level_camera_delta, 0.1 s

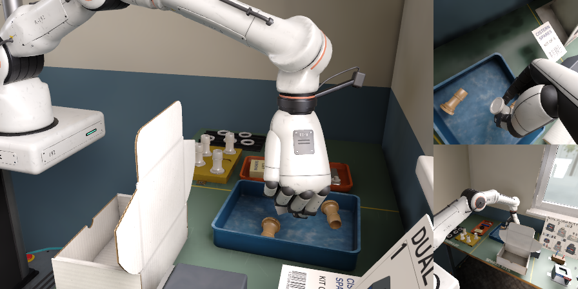R 152 393 711, -5 86 51, 8 51 -86, 9, tips 22 44 176, 23 85 178, 9 64 89, -15 61 80, -31 59 72. Base. Camera 478, 0 36 93, 100 0 0

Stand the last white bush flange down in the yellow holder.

R489498508502527507491t501511497i501490497m500499500r500501499l501500500
